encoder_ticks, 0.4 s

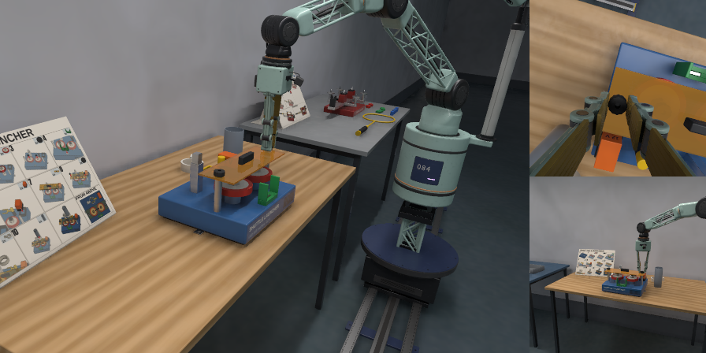R joints 27 55 56 0 69 56, 931 -458 192, 0 0 -100, 99 12 0, 29. Torso joints 39. Base. Camera 2121 60 570, -86 -37 -36, -43 90 9
2354,2670,2690,2046,2833,2686,29,39,0,0,2048

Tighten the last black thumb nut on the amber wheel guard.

2354,2671,2689,2047,2834,2894,0,39,0,0,2048
